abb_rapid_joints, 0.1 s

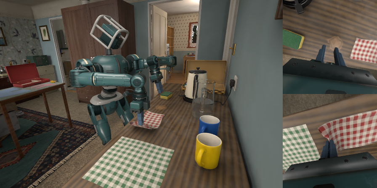R joints 95 26 -96 65 -85 88 14, 585 -170 53, 1 0 -100, -43 90 0, 3. L joints 95 38 -84 117 82 -101 102, 429 140 109, 25 12 -96, 42 -91 0, 28. Torso joints 320. Base. Camera 1073 -568 413, -73 61 -32, 65 76 -4
T_ROB_R: MoveAbsJ [94.9,25.5,-96.0,64.9,-84.7,87.7,13.9], vmax, fine, tool0;
T_ROB_R: g_MoveTo 2.7;
T_ROB_L: MoveAbsJ [95.3,38.2,-83.6,117.2,82.4,-100.5,102.0], vmax, fine, tool0;
T_ROB_L: g_MoveTo 27.7;
Set_torso [320.4];
Set_base [0.0,0.0,0.0];

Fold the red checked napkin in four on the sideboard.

T_ROB_R: MoveAbsJ [98.1,24.3,-94.6,66.6,-83.0,91.3,16.9], vmax, fine, tool0;
T_ROB_R: g_MoveTo 0.1;
Set_base [0.1,0.1,0.0];
